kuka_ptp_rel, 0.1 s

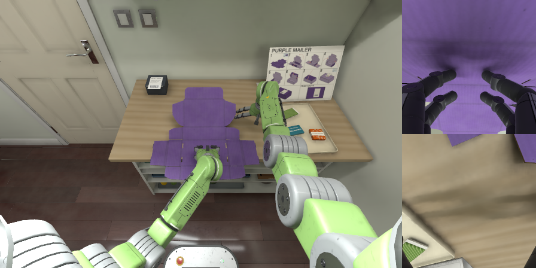R joints 6 51 3 36 150 90 77, 728 -287 49, 24 -8 -97, 34 94 0, 126, tips 18 -101 127, 18 102 129, -18 102 129, -18 -102 129. L joints -37 -1 11 91 130 77 109, 555 -28 30, 72 0 -70, 0 100 0, 36, tips 19 26 146, 18 -26 147, -18 -26 146, -18 26 146. Torso joints 739. Base. Head 0 53. Camera 104 -2 758, 60 0 -80, 0 -100 0

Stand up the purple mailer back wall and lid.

R: PTP_REL {A1 -0.85, A2 -0.04, A3 0.88, A4 0.10, A5 -0.68, A6 2.36, A7 -1.44}
L: PTP_REL {A1 -0.02, A2 -0.04, A3 0.02, A4 0.05, A5 -0.03, A6 0.03, A7 0.00}
L: GRIP(61.7)
